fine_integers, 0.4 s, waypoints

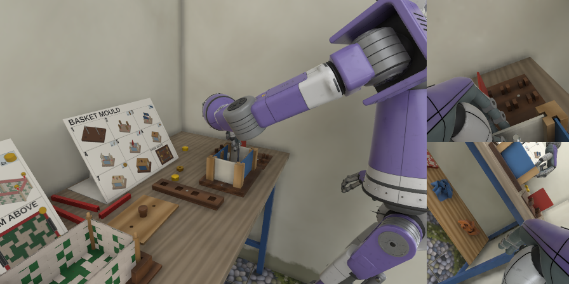R 96 -201 769, 31 -18 -93, 80 58 15, 96, tips 15 -12 123, 21 106 124, 4 106 125, -13 107 122. L 502 101 903, -25 -11 -96, -47 88 2, 9, tips 15 -35 125, 25 -57 127, 6 -59 125, -10 -43 56. Base. Camera -193 823 1303, 71 -61 -36, -64 -77 4
9606,-20120,76898,12957,24522,-216,9600,1503,-1208,12305,2110,10568,12423,398,10635,12531,-1252,10672,12161,50181,10077,90347,6992,-27788,694,862,1470,-3460,12530,2503,-5733,12654,595,-5911,12544,-988,-4313,5621,0,0,0

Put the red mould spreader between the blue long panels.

9606,-20115,76895,12959,24522,-213,9600,1492,-1200,12307,2113,10562,12425,393,10631,12533,-1256,10666,12164,50186,10078,90404,7120,-27780,707,1834,1476,-2992,12479,2408,-6367,12557,596,-6406,12546,-985,-4075,6503,-6,23,0
